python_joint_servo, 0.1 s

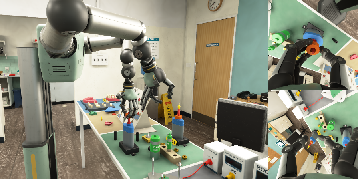R joints 119 74 -115 127 -62 -8 -33, 523 -303 345, 46 18 -87, -89 13 -44, 27, tips 0 -23 145, 23 103 129, 0 22 147, -23 102 129. L joints 101 -5 -112 103 -66 5 149, 390 -84 209, 1 0 -100, -68 73 0, 32, tips 0 25 145, 23 -11 147, 0 -25 146, -23 -9 147. Torso joints 926. Base. Camera 289 -1080 525, 13 98 -17, 99 -13 0
right.servo_j([2.077, 1.293, -2.015, 2.222, -1.082, -0.134, -0.578])
right.gripper.move(0.027)
right.move_thumb(0.000, -0.023, 0.145)
right.move_index(0.023, 0.103, 0.129)
right.move_middle(0.000, 0.022, 0.147)
right.move_ring(-0.023, 0.102, 0.129)
left.servo_j([1.756, -0.084, -1.948, 1.794, -1.152, 0.088, 2.608])
left.gripper.move(0.032)
left.move_thumb(0.000, 0.025, 0.145)
left.move_index(0.023, -0.011, 0.147)
left.move_middle(0.000, -0.025, 0.146)
left.move_ring(-0.023, -0.009, 0.147)
torso.move(0.926)
base.move(0.000, 0.000, 0.000)

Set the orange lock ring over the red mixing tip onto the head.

right.servo_j([2.076, 1.294, -2.016, 2.222, -1.081, -0.135, -0.579])
right.move_index(0.023, 0.102, 0.129)
left.servo_j([1.727, -0.099, -1.990, 1.771, -1.116, 0.060, 2.599])
left.gripper.move(0.017)
left.move_thumb(0.000, 0.014, 0.142)
left.move_index(0.023, -0.004, 0.144)
left.move_middle(0.000, -0.020, 0.145)
left.move_ring(-0.023, -0.002, 0.144)
